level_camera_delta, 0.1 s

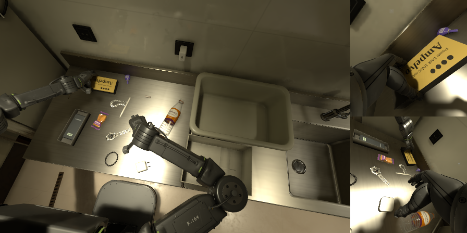R -129 695 218, 0 100 0, -51 0 86, 77, tips 13 -6 104, 17 84 106, 4 84 105, -10 85 102, -23 84 88. L -425 831 542, 4 98 18, -19 18 -96, 77, tips 14 5 105, 18 -85 105, 3 -84 105, -10 -84 102, -24 -90 84. Base. Camera 1666, 4 92 38, 100 -5 0

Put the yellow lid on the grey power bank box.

R500500500500500500501t500500500i500500500m500501500r500500500l500500500 L500500500500500500485t499484502i500509502m500503500r500505501l500502501 B500500500
